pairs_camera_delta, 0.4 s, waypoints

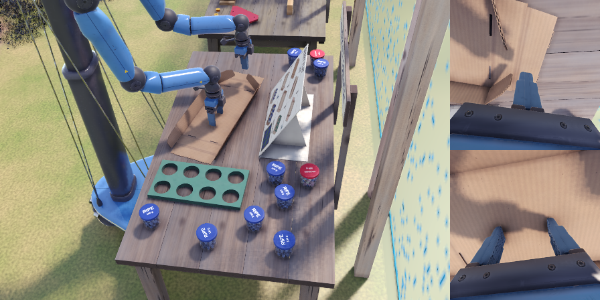R -38 -144 1966, 7 70 71, 37 -68 64, 74. L 94 -391 2107, 12 70 70, 38 -68 62, 0. Base. Camera 1304, -7 -70 -71

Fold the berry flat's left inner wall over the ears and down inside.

R: position x=-3 y=+7 z=+7 rotation rx=-0.3 ry=-0.7 rz=-0.4 grip=+1 | L: position x=-2 y=-28 z=+62 rotation rx=+2.1 ry=+0.2 rz=+3.2 grip=+1 | base forward=+0 left=+0 turn_left=+0.0
